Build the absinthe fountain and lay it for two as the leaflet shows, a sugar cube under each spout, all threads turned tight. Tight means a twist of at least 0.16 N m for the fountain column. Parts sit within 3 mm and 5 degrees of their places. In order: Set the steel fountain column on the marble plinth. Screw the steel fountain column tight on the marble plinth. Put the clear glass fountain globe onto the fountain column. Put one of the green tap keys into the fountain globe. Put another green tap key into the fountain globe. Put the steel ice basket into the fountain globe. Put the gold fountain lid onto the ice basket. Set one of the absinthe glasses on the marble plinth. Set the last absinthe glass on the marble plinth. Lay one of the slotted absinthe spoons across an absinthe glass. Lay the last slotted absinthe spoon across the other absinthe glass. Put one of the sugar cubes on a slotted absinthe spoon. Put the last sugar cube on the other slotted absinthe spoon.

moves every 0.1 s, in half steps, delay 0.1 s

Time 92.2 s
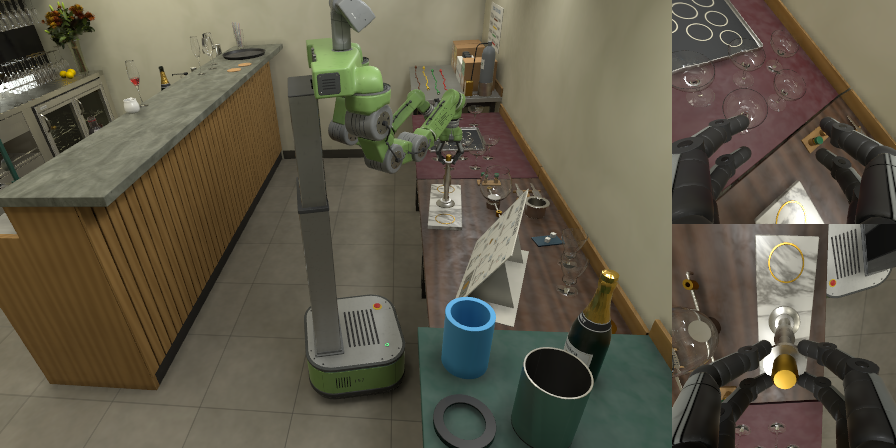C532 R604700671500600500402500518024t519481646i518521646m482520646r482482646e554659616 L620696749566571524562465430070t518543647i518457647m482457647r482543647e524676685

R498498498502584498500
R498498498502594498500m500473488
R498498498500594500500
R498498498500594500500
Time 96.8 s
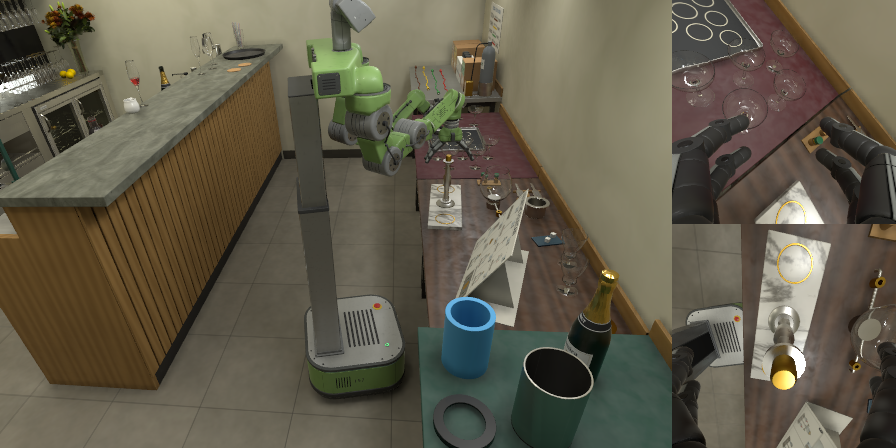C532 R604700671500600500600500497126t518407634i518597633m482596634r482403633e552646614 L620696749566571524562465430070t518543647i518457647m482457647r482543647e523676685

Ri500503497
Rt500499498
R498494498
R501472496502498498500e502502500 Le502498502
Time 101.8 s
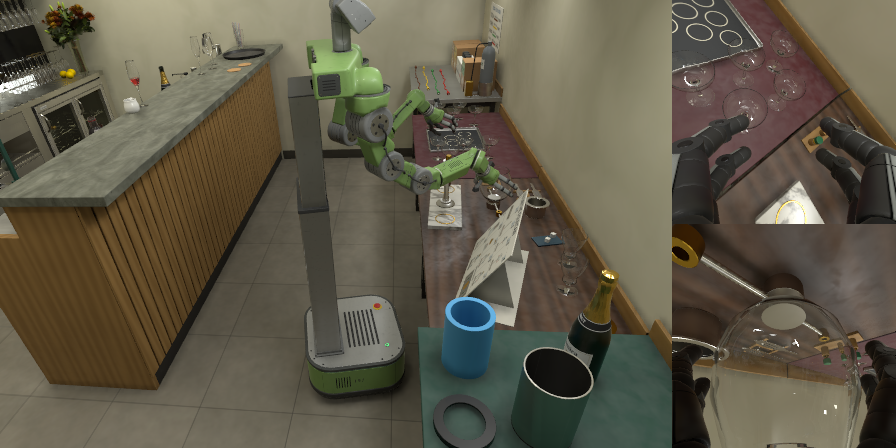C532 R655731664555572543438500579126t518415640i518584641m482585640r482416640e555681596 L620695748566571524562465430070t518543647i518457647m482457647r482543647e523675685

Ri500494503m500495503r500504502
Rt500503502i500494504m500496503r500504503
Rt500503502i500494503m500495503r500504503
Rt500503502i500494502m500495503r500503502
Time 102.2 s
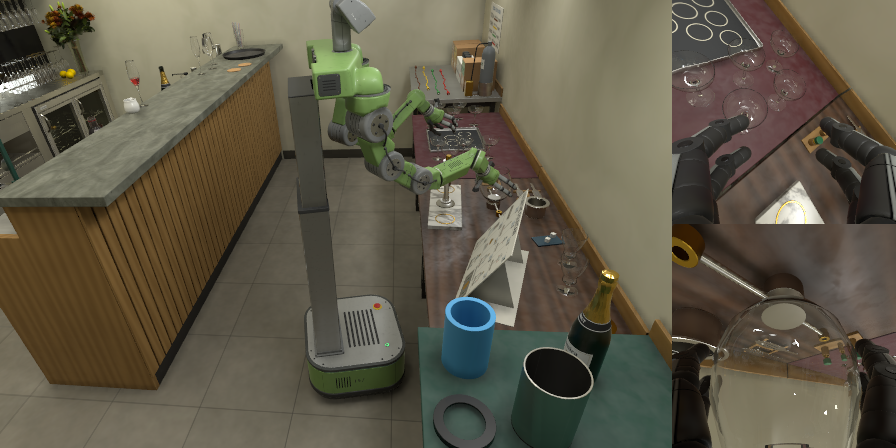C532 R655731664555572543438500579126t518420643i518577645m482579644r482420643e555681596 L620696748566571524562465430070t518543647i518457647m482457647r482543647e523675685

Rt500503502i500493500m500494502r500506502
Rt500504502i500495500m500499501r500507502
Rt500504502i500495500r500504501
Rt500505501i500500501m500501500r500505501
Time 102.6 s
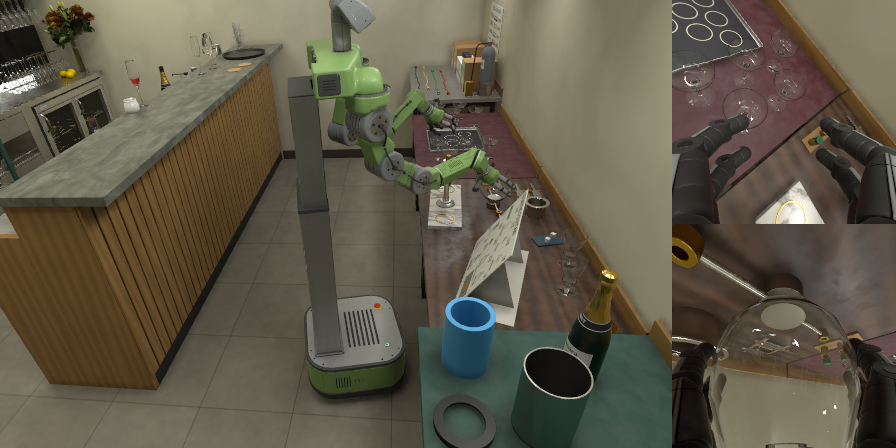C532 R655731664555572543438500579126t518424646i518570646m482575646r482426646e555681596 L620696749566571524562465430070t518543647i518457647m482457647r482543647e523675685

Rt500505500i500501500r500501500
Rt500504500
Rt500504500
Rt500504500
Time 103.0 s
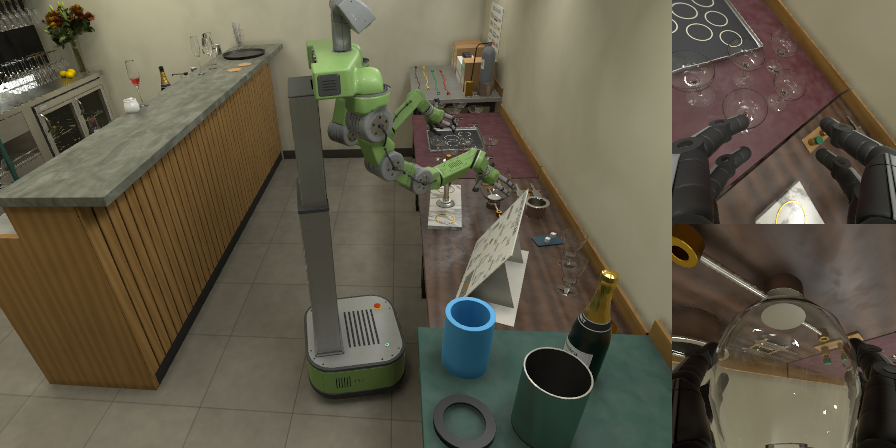C532 R655731664555572543438500579123t518432646i518571646m482577645r482428646e555681596 L620696748566571524562465430070t518543647i518457647m482457647r482543647e523675685

hold
Rt500512503i500479504m500477506r500522505
Rt500526504i500456503m500454507r500545504
Rt500540502i500439497m500437502r500561498
Ri500440497m500443502r500559498
Rm500446502
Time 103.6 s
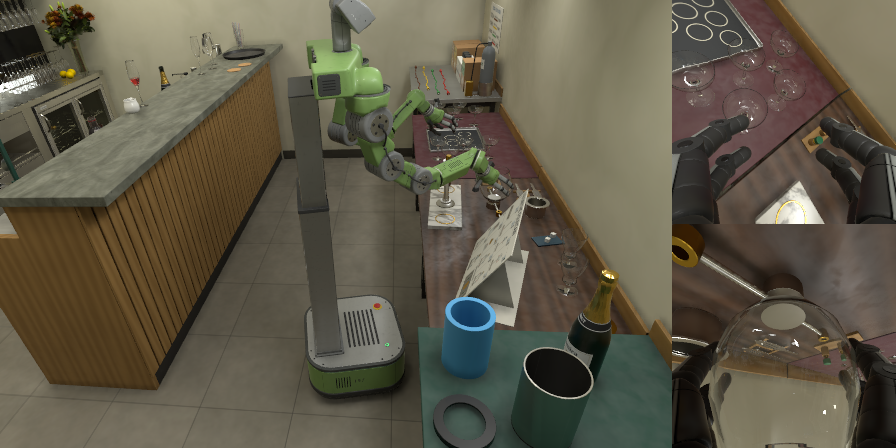C532 R655731664555572543438500579117t519434647i518567647m482568647r482432647e555681596 L620695748566571524562465430070t518543647i518457647m482457647r482543647e523675685

hold
R498494498
R498486498
R498476498
R500464498
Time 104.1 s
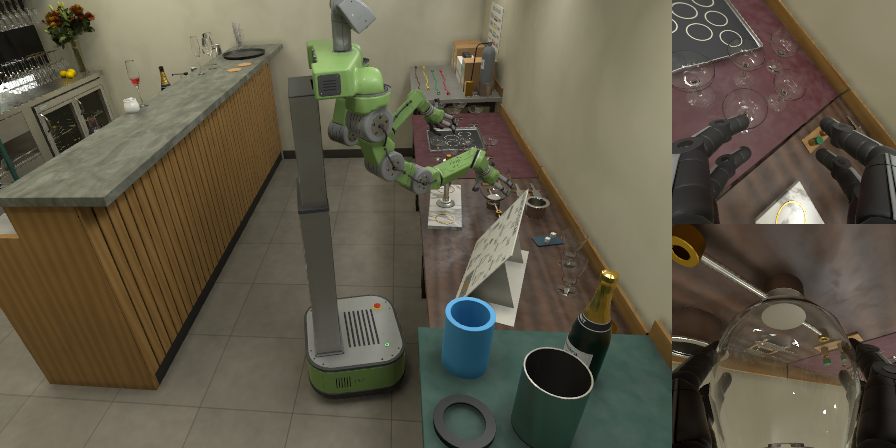C532 R655730664554572543438500579117t519434647i518567647m482569647r482433647e555681596 L620696749566571524562465430070t518543647i518457647m482457647r482543647e523675685

R498456500
R496452497
R496456497
R498468498
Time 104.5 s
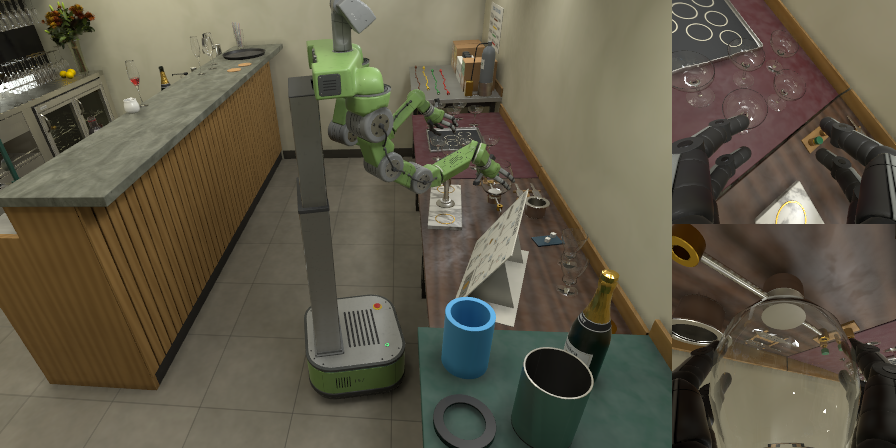C532 R655722664555572543438500579116t519434647i518567647m482569647r482433647e554680596 L620696749566571524562465430070t518543647i518457647m482457647r482543647e523675685

R498482498500498500500
hold
hold
hold
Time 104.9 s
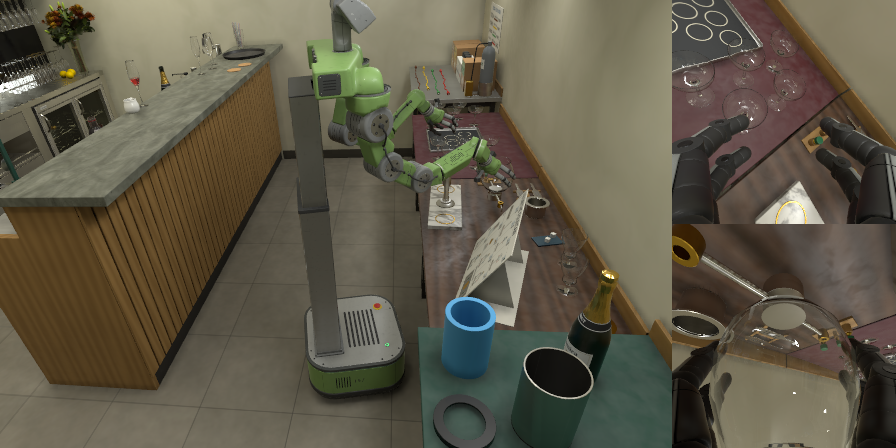C532 R655720664554572543438500578117t519434647i518567647m482569647r482433647e555680596 L620696749566571524562465430070t518543647i518457647m482457647r482543647e523675685

hold
hold
R496494499
Ri501440497m501447502r501559498
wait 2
L494498501512510504500
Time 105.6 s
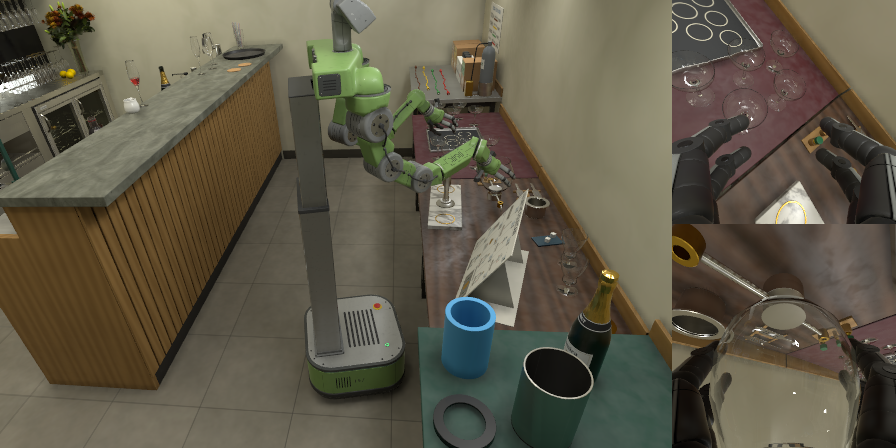C532 R655720664554572543438500578116t519434647i518567647m482569647r482433647e555680596 L620696749566571524562465430070t518543647i518457647m482457647r482543647e523675685

L489498506523522508500
L486498510533532511500
L484498514538536514500
L484498514542540515500
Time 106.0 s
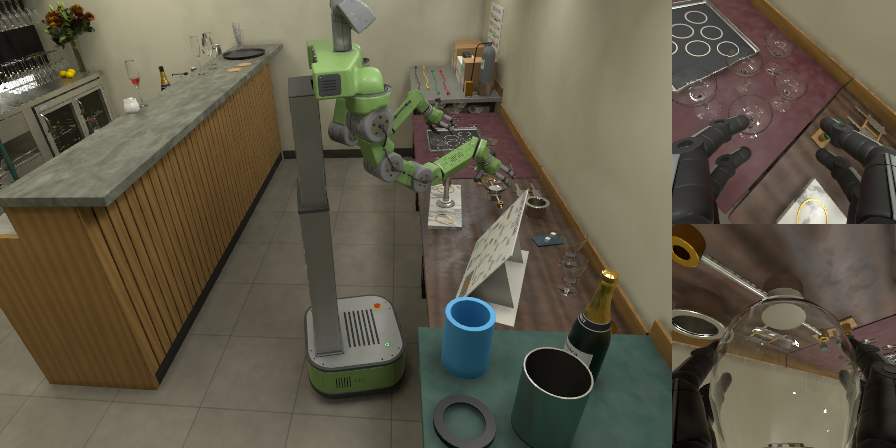C532 R655720664554572543438500578116t519434647i518567647m482569647r482433647e555680596 L619696750566571525553480418070t518543647i518457647m482457647r482543647e523676685

Ri501440497m501447502r501559498 L484500514542542517500
Ri501440497m501447502r501559498 L484500514544542517500
Ri501440497m501447502r501559498 L483498516544540517500
Ri501440497m501447502r501559498 L481500515542540519500
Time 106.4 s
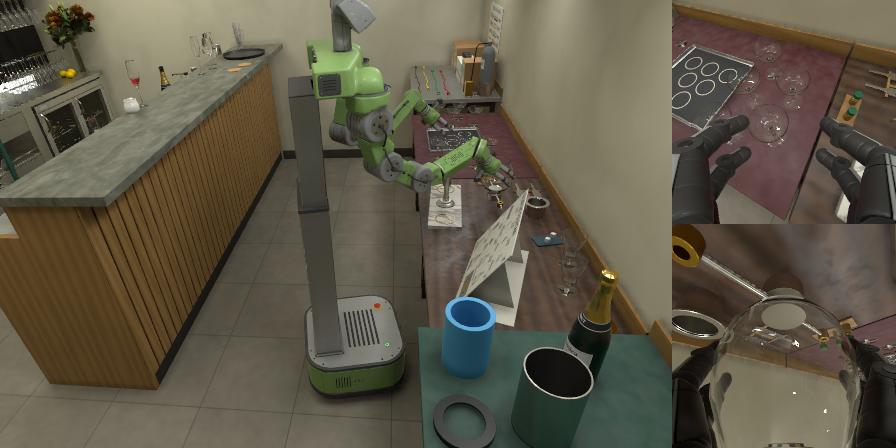C532 R655720664554572543438500578116t519434647i518567647m482569647r482433647e555680596 L616696754565571527526513404070t518543647i518457647m482457647r482543647e522677686

Ri501440497m501448503r501559498 L482498513542542519500
Ri501440497m501448503r501559498 L482500513544542519500
R494490497i501440497m501448503r501559498 L483498516544542519500
R481476493500504500500i501440497m501447503r501558498 L483498516542542519500
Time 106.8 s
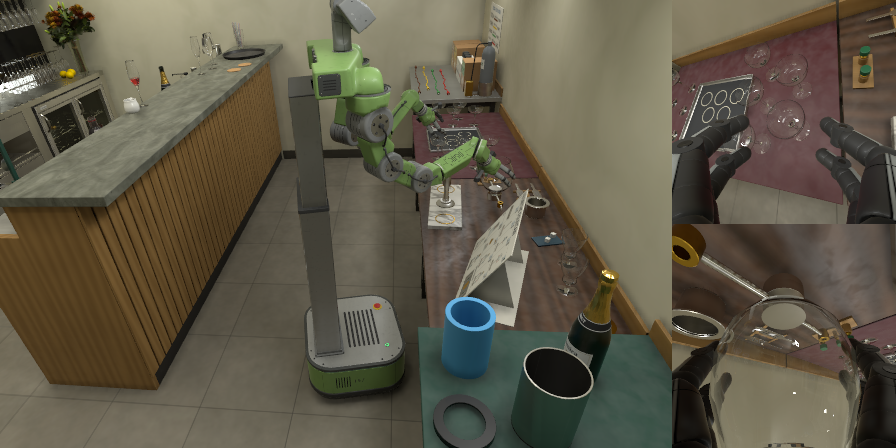C532 R655720664554572543438500578116t519434647i518567647m482569647r482433647e555680596 L612697757564571529492544411070t518543647i518457647m482457647r482543647e522679686

R465458490500506500500i501440497m502448503r501558498 L484500514542542519500
R452440486500508498500i501440497m502448503r501558498 L482498513542540519500
R442428483500508498500t498539502i502439497m502448503r502558498 L481498515541540521500
R438422482500510500500i502439497m502448503r502558498 L481498515541542521500
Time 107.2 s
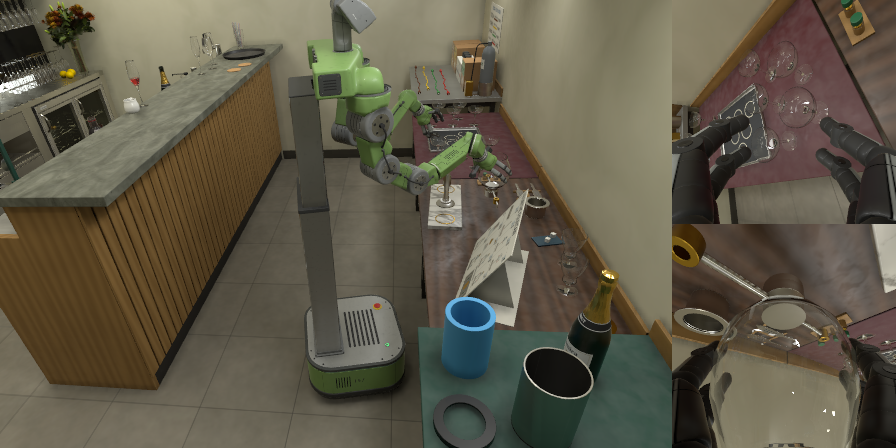C532 R649712662556572541441500581116t519434647i518567647m482569647r482433647e550681594 L609697761563571532460565435070t518543647i518457647m482457647r482543647e521680687

R440418480500510500500i502439497m502448503r502558498 L484500514541542521500
R442416481500510500500i502439497m502448503r502558498 L484500514541542523500
R445414479500510500500i502439497m502448503r502558498 L484500514541542523500
R449412480500512500500i502439497m502448503r502558498 L483498516541540521500
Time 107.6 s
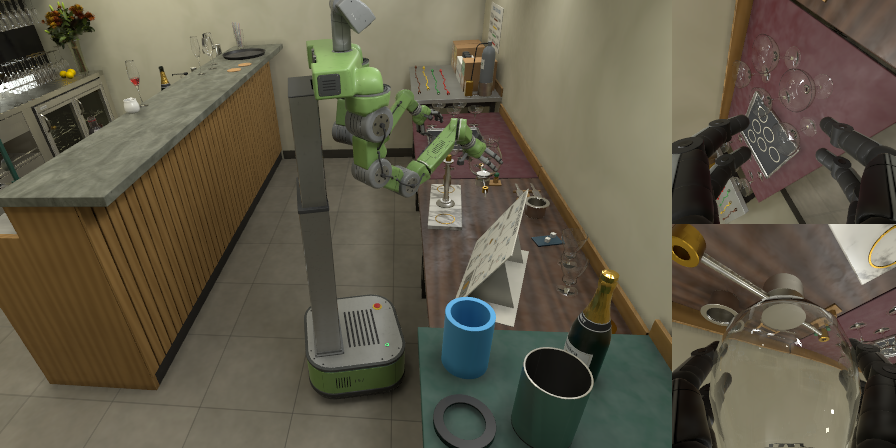C532 R636696658559572537447500585117t519434647i518567647m482569647r482433647e542681592 L606698765562571533434570473070t518543647i518457647m482457647r482543647e521681688

R449410480500512500500i502439497m502448503r502558498 L483498516541540523500
R444412483i502439497m502448503r502558498 L484500514541542523500
R438418484i502439497m502448503r502558498 L484500514541542523500
R433430487i502439497m502448503r502558498 L482498513541540523500
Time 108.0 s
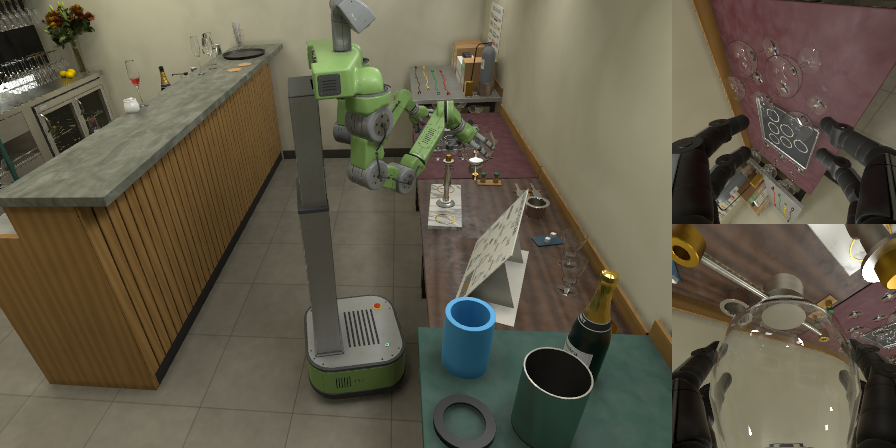C532 R625678655562571533453500588117t519434647i518567647m482569647r482433647e539678593 L603698769561571536421560516070t518543647i518457647m482457647r482543647e521683689

R431444491500496500500i502439497m502448503r502558498 L481498515539540524500
R434460496500492500500i502439497m502448503r502558498 L484500514539542524500
R444470497500492500500i502439497m502448503r502558498 L484498514539542524500
R458480499500494502500i502439497m502449503r502558498 L484500514537538524500
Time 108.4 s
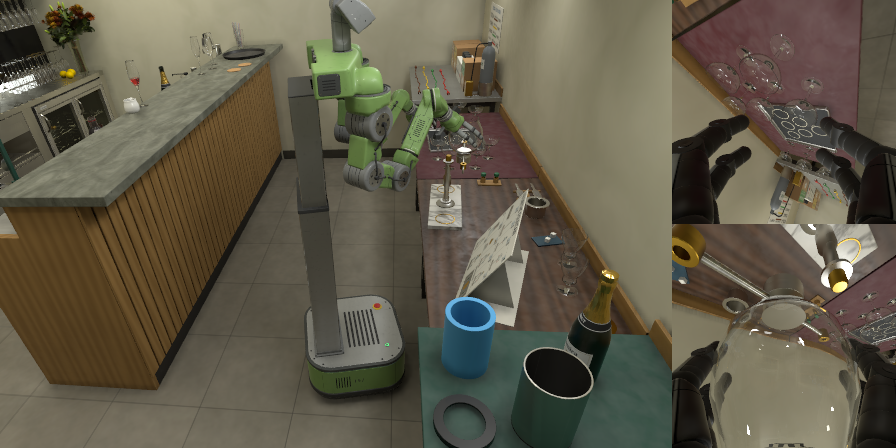C532 R612667653561571534451500587117t519434647i518567647m482569647r482433647e534675592 L600698772560571538424535555070t518543647i518457647m482457647r482543647e521684690

R470486499500494502500i502439497m502449503r502558498 L486500514535536522500
R480492499i502439497m502449503r502558498 L488500510529530519500
R488494498i502439497m502449503r502558498 L491498507522524516500
R492494497i502439497m502449503r502558498 L493496503513514508500
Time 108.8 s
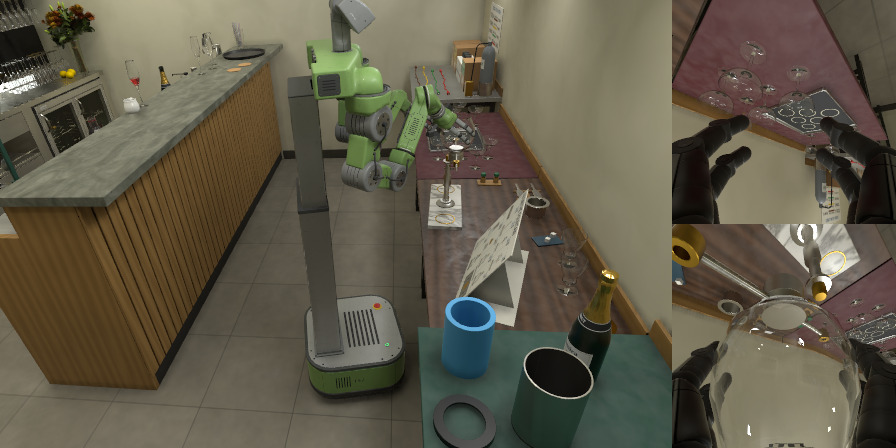C532 R605664653559572537447500585117t519434647i518567647m482569647r482433647e532674591 L597699775559571540438507579070t518543647i518457647m482457647r482543647e520685691

Ri502439497m502449503r502558498e509514509
Ri502439497m502449503r502558498e509514509 L496498497
Ri502439497m502449503r502558498
Ri502439497m502449503r502558498
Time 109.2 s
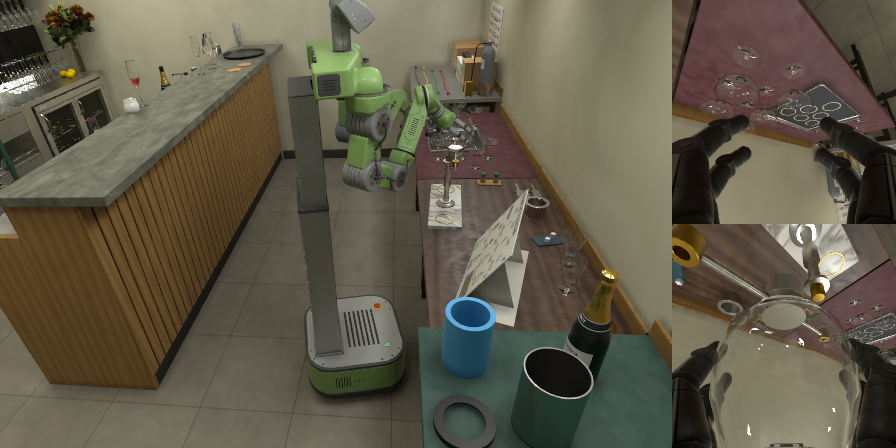C532 R605664653559572537447500585117t519434647i518567647m482569647r482433647e532676591 L596699776558571540443500582070t518543647i518457647m482457647r482543647e520685692

R496496501i502439497m502449503r502558498
R495496521t499540501i502439497m502449503r502558498
R491496543i502439497m502449503r502558498
R491498555i502439497m502449503r502558498
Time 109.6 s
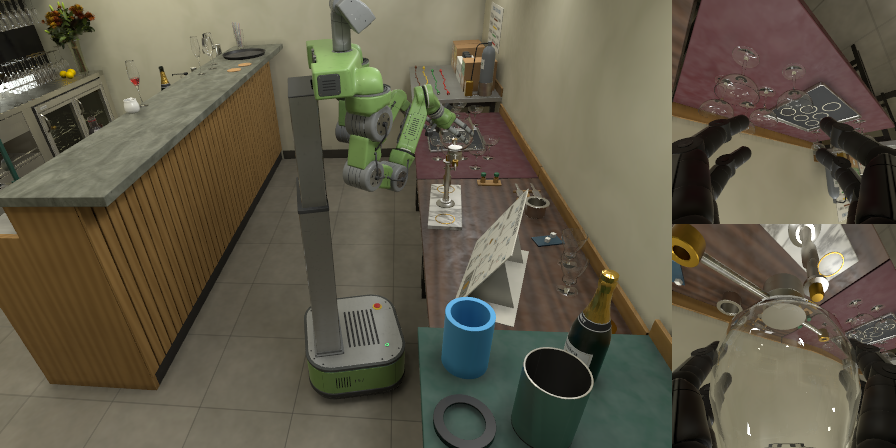C532 R604664655559572536448500585117t519434647i518567647m482569647r482433647e533675593 L596699776558571540443500582070t518543647i518457647m482457647r482543647e520685692

R491498557i502438497m502449503r502558498
R492500547i502438497m502449503r502558498
R493500533i502438496m502450503r502558498
R494500515i502438496m502450503r502558498
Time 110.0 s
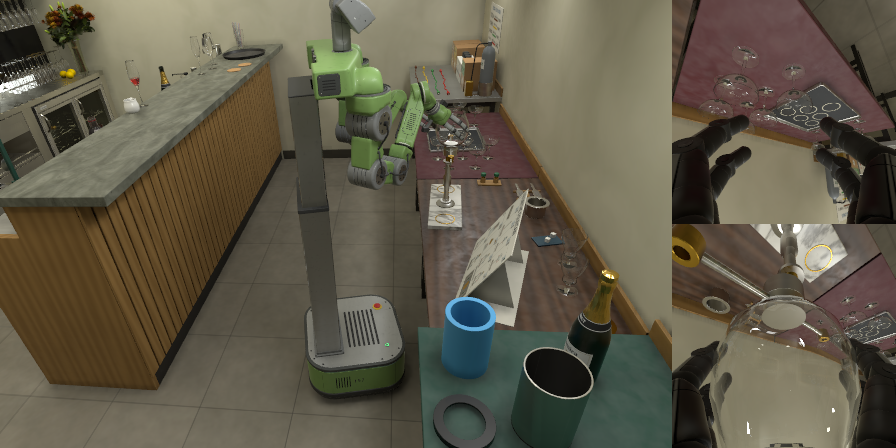C532 R603665668559572536448500585117t519434647i518567647m482569647r482433647e534673599 L596699776558571540443500582070t518543647i518457647m482457647r482543647e520685692

Ri502438496m502450503r502558498
Ri502438496m502450503r502558498
Ri502438496m502450503r502558498
Ri502438496m502450503r502558498
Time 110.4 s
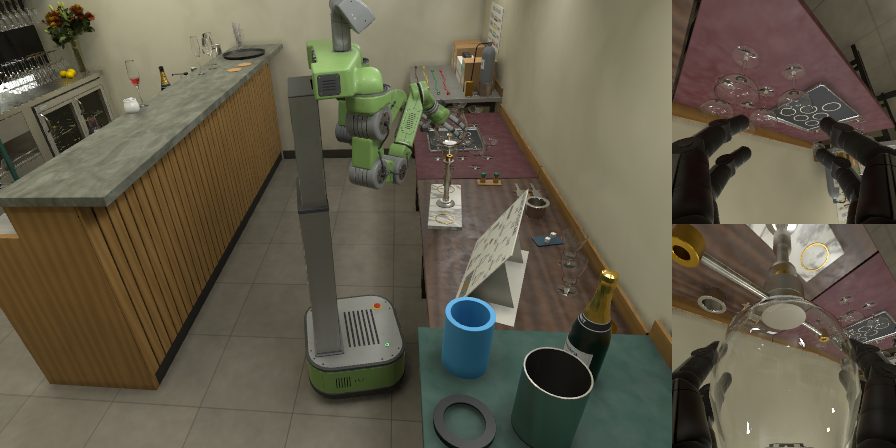C532 R603666670559572536448500585117t519434647i518567647m482569647r482433647e534673601 L596699776558571540443500582070t518543647i518457647m482457647r482543647e520685692

R498498498500502498500i502438496m502450503r502558498
R498500498i502438496m502450503r502558498
R496502497i502438496m502450503r502558498
R497504495i502438496m502450503r502558498
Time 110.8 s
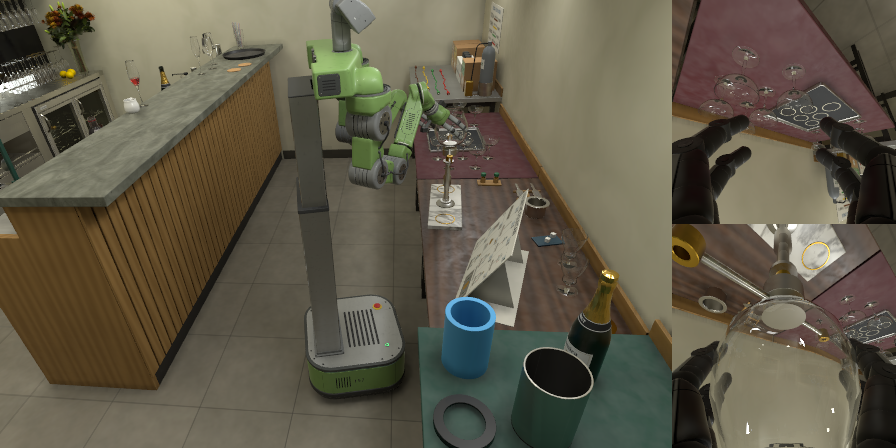C532 R603666670560572536448500586117t519434647i518567647m482569647r482433647e534673601 L596699776558571540443500582070t518543647i518457647m482457647r482543647e520685692

R497504495i502438496m502450503r502558498
R497506495i502438496m502450503r502558498
R496506497i502438496m502450503r502558498
R496508497i502438496m502450503r502558498
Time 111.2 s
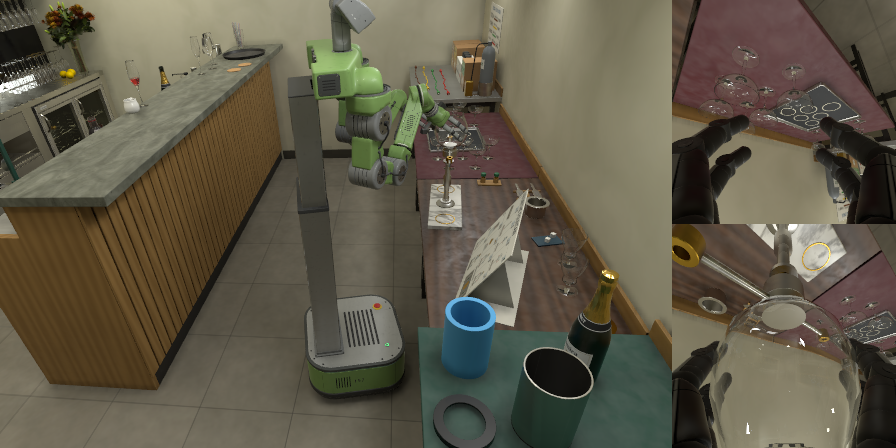C532 R603668670560571536448500586117t519434647i518567647m482569647r482433647e533674600 L596699776558571540443500582070t518543647i518457647m482457647r482543647e520685692

R496508497i502438496m502450503r502558498
R496508497i502438496m502450503r502558498
R498506498i502438496m503450503r502558498
R499506496i502438496m503451503r502558498
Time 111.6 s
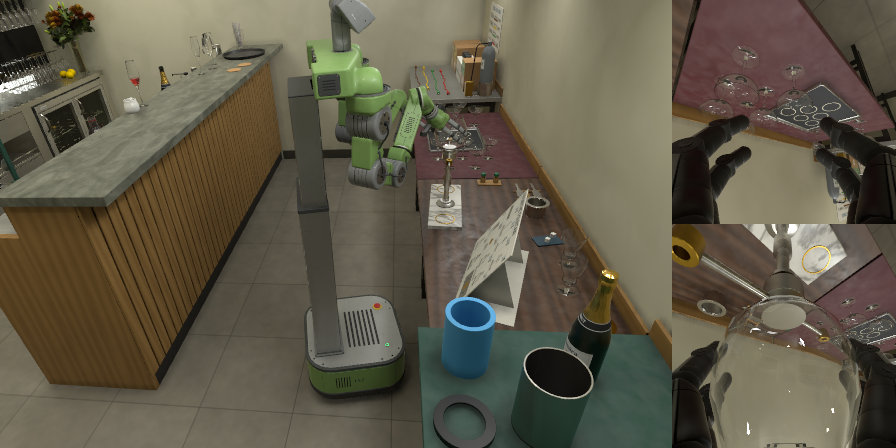C532 R603670670560572536448500586117t519434647i518567647m482569647r482433647e533676599 L596699776558571540443500582070t518543647i518457647m482457647r482543647e520685692

R497506495i502438496m503451503r502558498
R496506497i502438496m503451503r502558498
R496502497i502438496m503451503r502558498
R496500497i502437496m503451503r502558498
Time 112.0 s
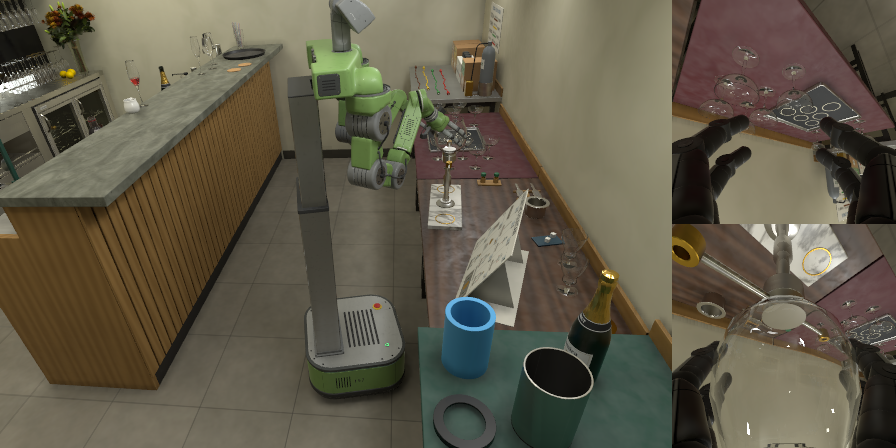C532 R603673670560572536448500586117t519434647i518567647m482569647r482433647e532677598 L596699776558571540443500582070t518543647i518457647m482457647r482543647e520685692

Ri502437496m503451503r503558498
Ri502437496m503451503r503558498
R498500498t499526503i502458503m502468505r502539503
Rt500506501i500490502m500492502r500509502
Rt500499500i500501500m500500501r500499500
Rt500499500i500501500m500501501
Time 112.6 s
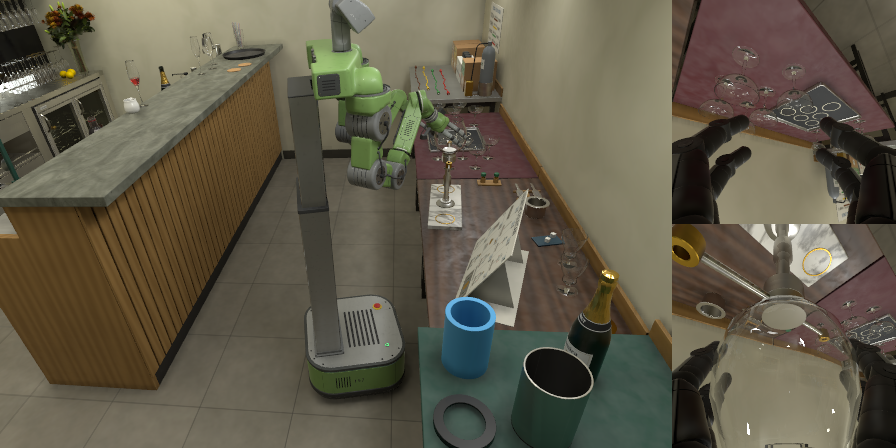C532 R603673670560572536448500586119t519433647i518568647m482571646r482432647e532677598 L596699776558571540443500582070t518543647i518457647m482457647r482543647e520685692

Rt500499501i500501501m500501501r500499501
Rt500499501i500501501m500500501r500499501
Rt500492499i500506499m500503498r500495499
R498498498t500485494i500513495m500510494r500488495
Rt500482490i500517491m500517488r500482490
R498498498t500489493i500511493m500513491r500487492
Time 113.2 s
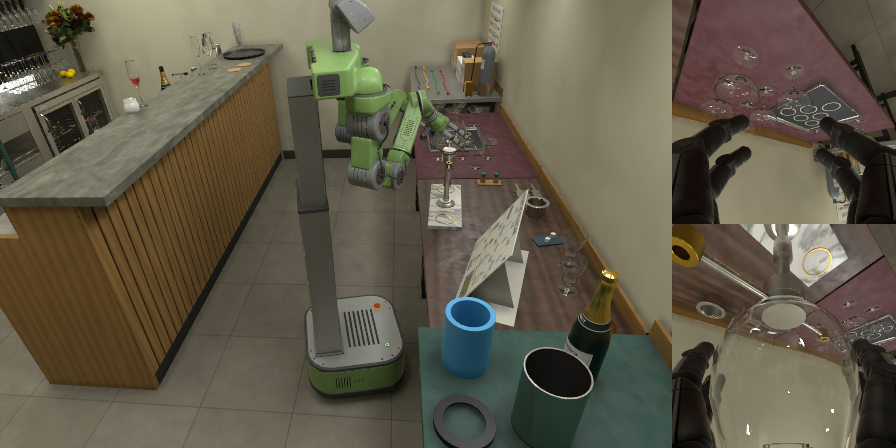C532 R603673670560571536448500586126t519420644i518579644m482581643r482421644e532677598 L596699776558571540443500582070t518543647i518457647m482457647r482543647e520685692

Rt500496497m500505497r500495496
Rm500498501
Rm500497502
hold
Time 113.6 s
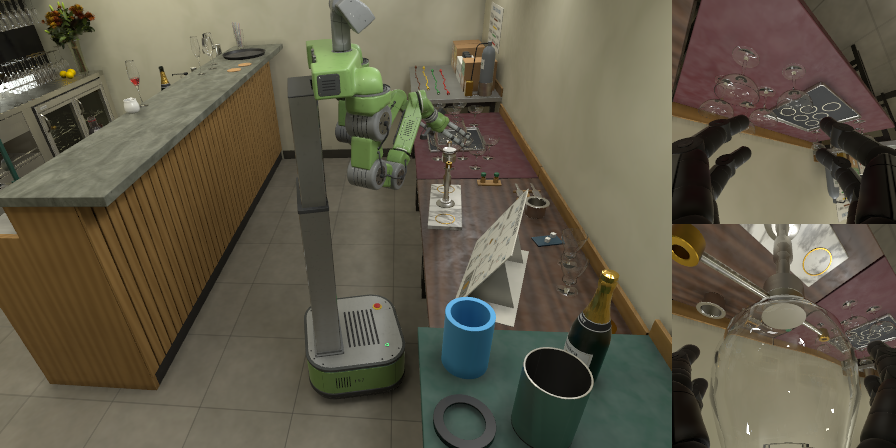C532 R603673670560571536448500586126t519413639i518587639m482588638r482413638e532677598 L596699776558571540443500582070t518543647i518457647m482457647r482543647e520685692

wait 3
R480480487
R462462474
R448448459
R441442448
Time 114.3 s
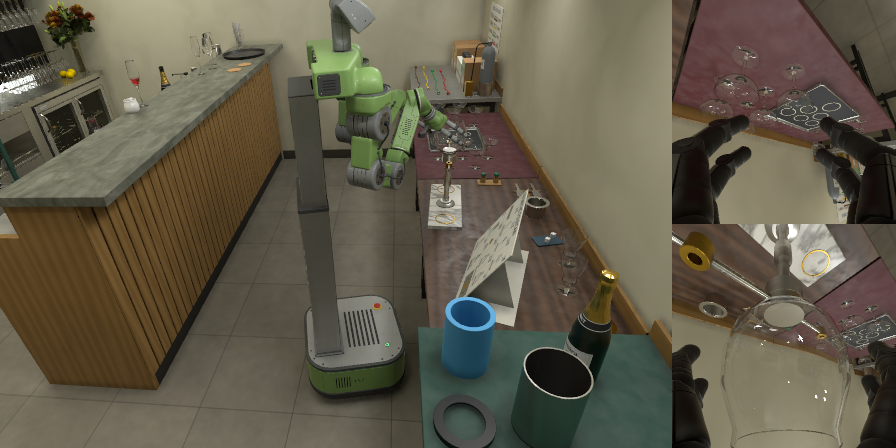C532 R600669668560571536448500586126t519413639i518587639m482587638r482413638e530676597 L596699776558571540443500582070t518543647i518457647m482457647r482543647e520685692

R441442436500498500500
R449450423
R472472408500500498500
R496492398
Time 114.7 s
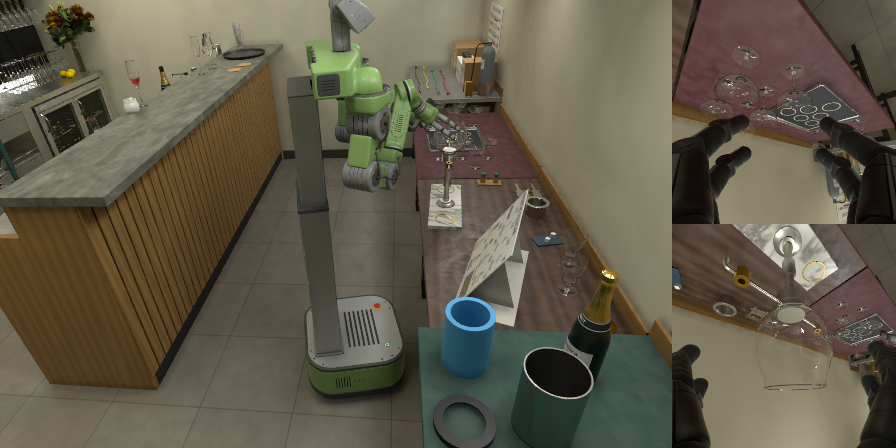C532 R588658655560571537447500585126t519413639i518587639m482587638r482413638e525674590 L596699776558571540443500582070t518543647i518457647m482457647r482543647e520685692

R517500395500506498500
R531502396500510498500
R538502399500514498500e491510468
R540498403500518498500e497510479 Le502502502
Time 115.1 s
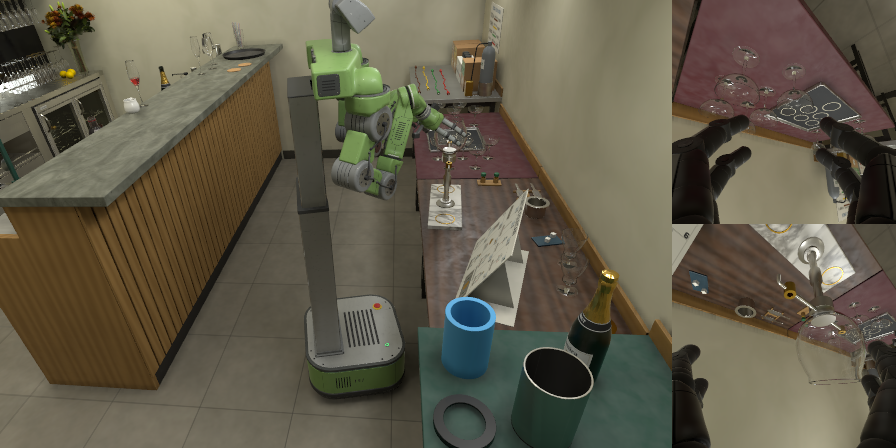C532 R591657633563569536450500587126t519413639i518587639m482587638r482413638e521676578 L596699776559571540443500582070t518543647i518457647m482457647r482543647e520685692

R542496403500522498500
R544494404500522498500
R546494404500524498500
R548494404500524498500
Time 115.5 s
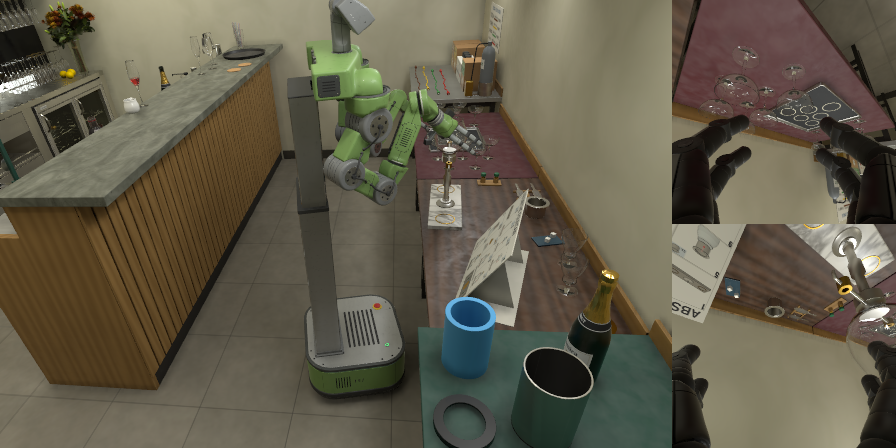C532 R601656613568568528462499593126t519413639i518587639m482587638r482413638e521677574 L596699776558571540443500582070t518543647i518457647m482457647r482543647e521685692

R548492404498522498500
R546492404498520498500
R545492406500520498500e532498491 Le500498500
R545492406500520500500
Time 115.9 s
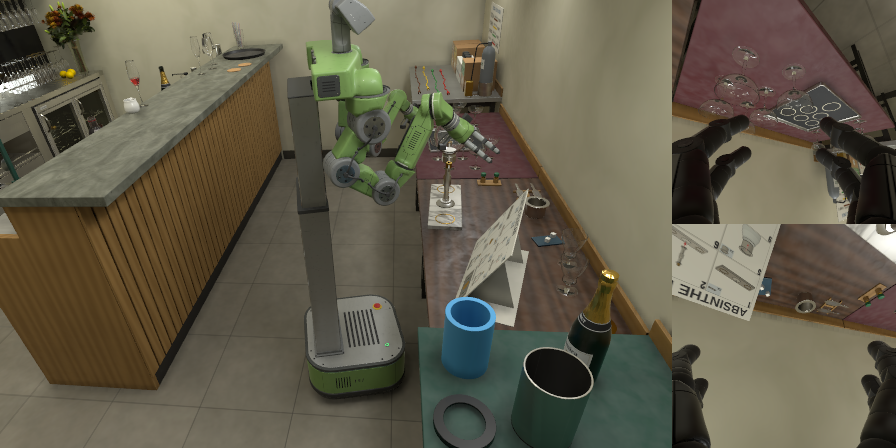C532 R611655592572568517477500597126t519413639i518587639m482587638r482413638e524676572 L596699776558571540443500582070t518543647i518457647m482457647r482543647e521685692

R546494404498518500500
R544492404498516500500
R544492404500516500500
R544492404500516500500
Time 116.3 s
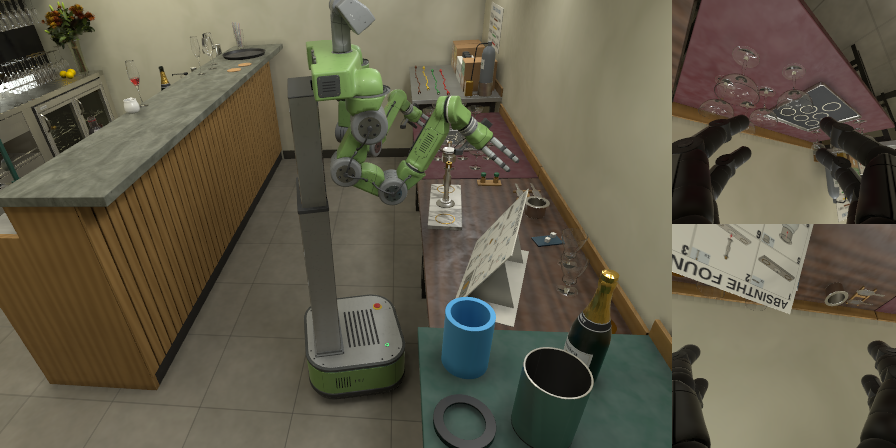C532 R622654572573568508490500599126t519413639i518587639m482587638r482413638e532674569 L596699776558571540443500582070t518543647i518457647m482457647r482543647e520685692

R544492402498514500500
R544492404498514500500
R544492404500514500500
R544492404500512500500e549484459 Le500498500
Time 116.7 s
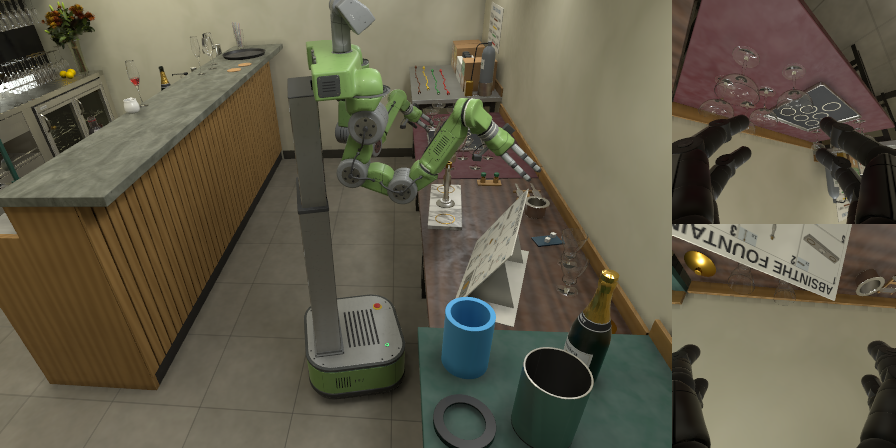C532 R632652551573569501500500600126t519413639i518587639m482587638r482413638e541670563 L596699776558571540443500582070t518543647i518457647m482457647r482543647e520685692

R544490404498512500500
R544492404498512502500
R544492404500512502500
R543492406500512500500
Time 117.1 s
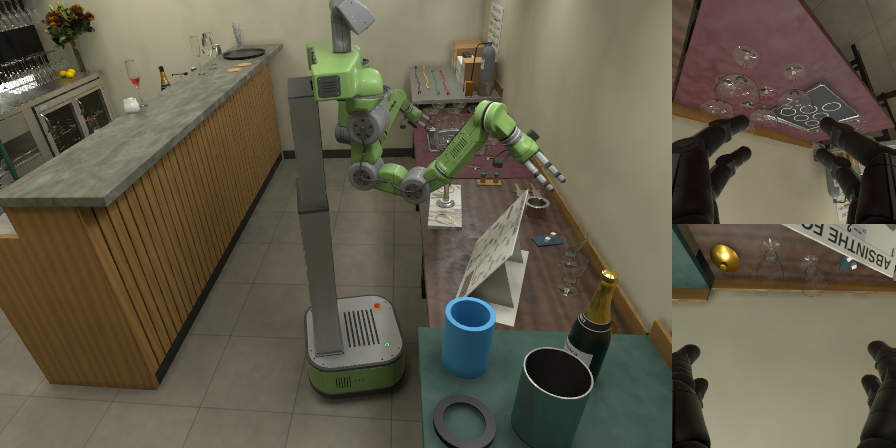C532 R641651531571570494508500600126t519413639i518587639m482587638r482413638e551666554 L596699776558571540443500582070t518543647i518457647m482457647r482543647e520685692

R540492411500510500500
R535492419498508500500
R529492432498508500500
R522494449500506500500
